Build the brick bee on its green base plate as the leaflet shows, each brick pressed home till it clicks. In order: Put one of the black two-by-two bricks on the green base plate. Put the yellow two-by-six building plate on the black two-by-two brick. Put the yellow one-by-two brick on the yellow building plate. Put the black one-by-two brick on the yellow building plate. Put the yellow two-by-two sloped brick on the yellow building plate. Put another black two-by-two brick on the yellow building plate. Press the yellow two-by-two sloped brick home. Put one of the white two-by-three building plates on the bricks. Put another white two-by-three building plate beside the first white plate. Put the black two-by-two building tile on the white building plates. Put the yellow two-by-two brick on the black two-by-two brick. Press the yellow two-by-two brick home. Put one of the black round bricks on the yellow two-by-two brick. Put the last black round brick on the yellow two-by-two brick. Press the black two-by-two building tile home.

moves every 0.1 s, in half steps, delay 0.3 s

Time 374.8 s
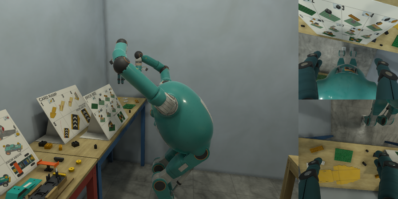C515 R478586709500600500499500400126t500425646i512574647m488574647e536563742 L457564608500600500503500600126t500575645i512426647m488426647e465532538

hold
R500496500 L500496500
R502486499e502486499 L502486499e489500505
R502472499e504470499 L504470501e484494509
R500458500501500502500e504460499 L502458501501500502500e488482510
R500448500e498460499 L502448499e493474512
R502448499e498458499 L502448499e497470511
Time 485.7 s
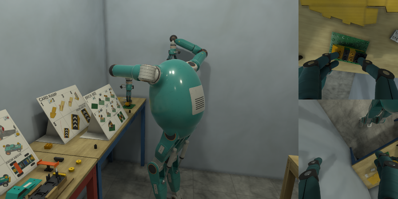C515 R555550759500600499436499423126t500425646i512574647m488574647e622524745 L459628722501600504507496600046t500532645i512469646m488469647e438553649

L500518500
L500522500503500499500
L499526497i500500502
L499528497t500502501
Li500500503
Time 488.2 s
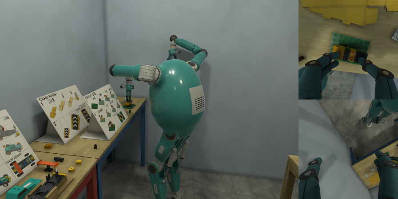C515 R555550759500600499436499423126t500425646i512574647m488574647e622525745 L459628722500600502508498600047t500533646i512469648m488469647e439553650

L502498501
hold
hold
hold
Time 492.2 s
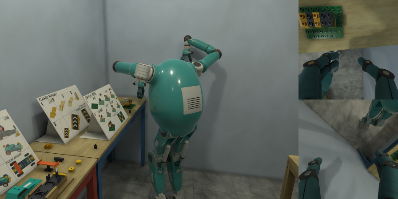C515 R591550759500600499417499445126t500425646i512574647m488574647e652524726 L488624738500600499536500593046t500532645i512469647m488469647e441549682

L500500498 B508490436
B507492444
B506493454
B505495466
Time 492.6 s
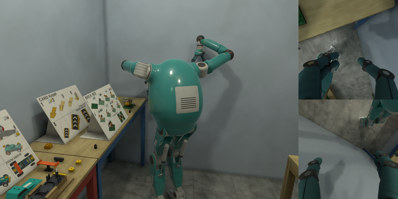C515 R622550751499600499406499467126t500425646i512574647m488574647e673524702 L517624756500600499558500582046t500532645i512469647m488469647e459549716

B503497478
hold
hold
hold
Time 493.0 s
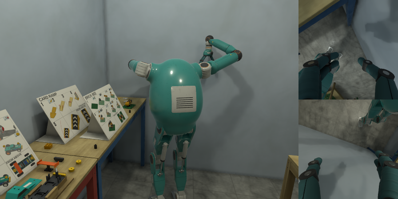C515 R636550744499600500402499479126t500425646i512574647m488574647e680524691 L532624762500600499567500574046t500532645i512469647m488469647e468549728

hold
hold
hold
Lt500506502i500494502m500494502
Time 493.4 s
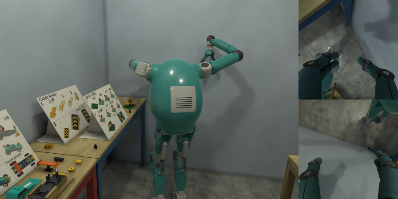C515 R636550743499600499402499480126t500425646i512574647m488574647e680524691 L533624762500600500568500573046t500532645i512469647m488469647e468549728

Lt500520504i500480503m500480503
Lt500532502i500470502m500468502
Lt500536498i500464498m500468499
Li500474497m500477497
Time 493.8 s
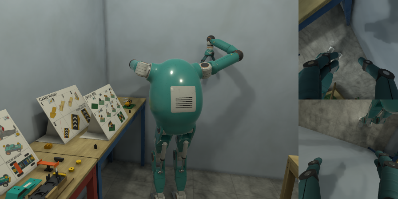C515 R636550743499600499402499480126t500425646i512574647m488574647e680524691 L533624762500600500568500573052t500535646i512466648m488466648e468549728

Li500484497m500485497
Lt500506498
hold
Lt500501500
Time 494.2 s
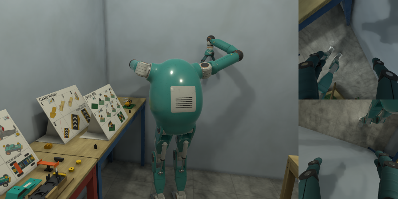C515 R636550743499600499402499480126t500425646i512574647m488574647e680524691 L533624763500600500568500573124t500572646i512430648m488432648e468549728

L498500500t500495500i500504500m500504500
L484502505500498500500t500487500i500512500m500512500
L467504510500494500500t500488500i500512500
L441508518500490500500t500490500i500511500m500510500
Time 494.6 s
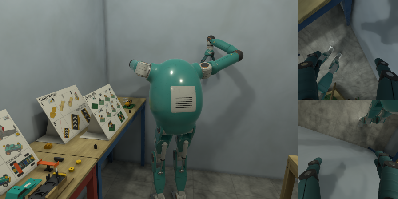C515 R636550743499600499402499480126t500425646i512574647m488574647e680524691 L533624763500600500568500573126t500575645i512426647m488426647e468549728

L421510523500486500500t500493500i500511500m500510500
L410512528500484500500t500494500i500511500m500511500
L404514530500484500500t500495500i500511500m500511500
L402514530500484500500t500494500i500511500m500510500
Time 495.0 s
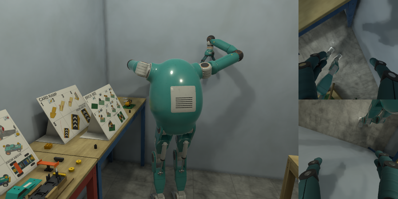C515 R637550743499600499402499480126t500425646i512574647m488574647e680524691 L524625765500600500564500577105t500561646i512440647m488439647e464550727

L402512530500482500500t500493499i500511495m500511496
L402512530500482500500t500492500i500511491m500511493
L402512530500484502500t500492500i500513485m500512487
L402512530500484502500t500491497i500511488m500512487
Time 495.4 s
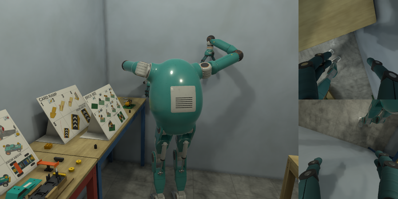C515 R636550743499600499402499480126t500425646i512574647m488574647e680524691 L504628772500600499554500584085t500555646i512453647m488452647e452551722

L402512530502482500500t500491493i500504493m500509490
L402514530502482500500t500491490i500503497m500503495
L402512530500484502500t500488487m500502499
L404512530500484502500t500490493i500500499m500502499
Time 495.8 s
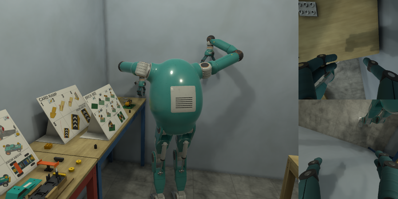C515 R636550743499600499402499480126t500425646i512574647m488574647e680524691 L483631778500600499543501590059t500544644i512469632m488468634e445553717

L406512530500484500500t500492501i500506498m500507498
L409512526500484500500t500504503i500501500m500501500
L419510523502486502500t500502496m500499500
L439508518502490502500t500501494m500497501
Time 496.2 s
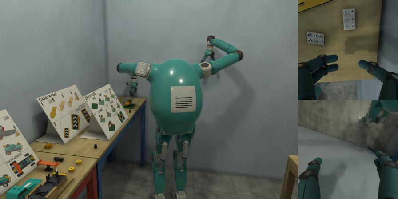C515 R636550743499600499402499480126t500425646i512574647m488574647e680524691 L459634786500600499530501596042t500530633i512470630m488472630e443557715

L463506512500494500500t500498496
L482502507500496500500t500495499i500505498m500504499
L494500504t500499500i500499500m500499500
Li500499500
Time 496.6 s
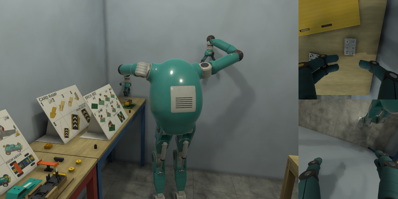C515 R636550743499600499402499480126t500425646i512574647m488574647e680524691 L446636790500600500522500597043t500532630i512471631m488472630e445559717

hold
L500500500
hold
hold
L496512502
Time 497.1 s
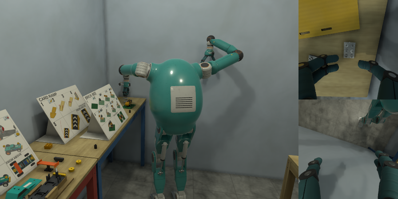C515 R636550743499600499402499480126t500425646i512574647m488574647e680524691 L445636790500600500521500598042t500530630i512471630m488471630e446560718

L492524504500500502500
L492534506
L494534504
L498530502500502500500
L498522500
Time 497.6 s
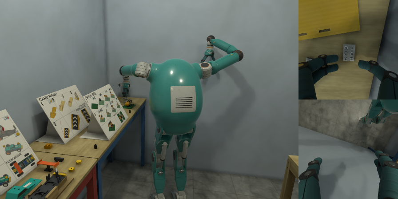C515 R636550743499600499402499480126t500425646i512574647m488574647e680524691 L444639791500600500521500598042t500530630i512471630m488471630e448562718

L500514500
L500508500
hold
hold
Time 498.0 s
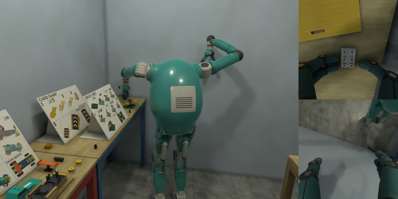C515 R636550743499600499402499480126t500425646i512574647m488574647e680524691 L443645791500600500522500598042t500530630i512471630m488471630e452566720

Lt500495499i500504500m500504500
Lt500494499i500505500m500505500
Lt500495500
Lt500497500i500505500m500505500
Lt500498500i500505500m500505500
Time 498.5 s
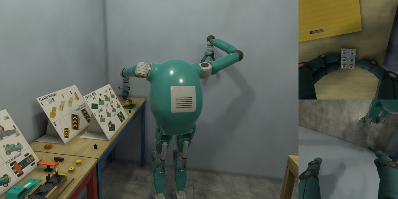C515 R636550743499600499402499480126t500425646i512574647m488574647e680524691 L443646791500600500522500598041t500530630i512472630m488471630e452567720

Lt500498500i500505500
Lt500497500i500505500m500505500
Lt500501500i500500501m500500501
Lt500499499i500501499m500501499
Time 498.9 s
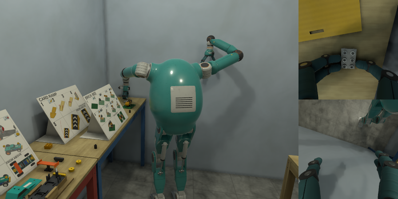C515 R636550743499600499402499480126t500425646i512574647m488574647e680524691 L443646791500600500522500598030t500525629i512478630m488478630e452567720

Li500502499m500501499
Lt500498499
L500498500t500497499i500503499m500503499
L500494500
L500490500t500497499
L500486500t500497499i500503499
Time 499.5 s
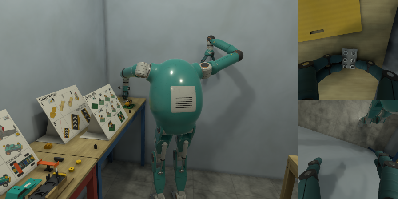C515 R636550743499600499402499480126t500425646i512574647m488574647e680524691 L443646791500600500522500598027t500524629i512480630m488480630e452567720

L500478500t500496499m500503500
L500474500t500495498i500504499
L500472500m500504499
L500474500t500494497i500505498m500505498
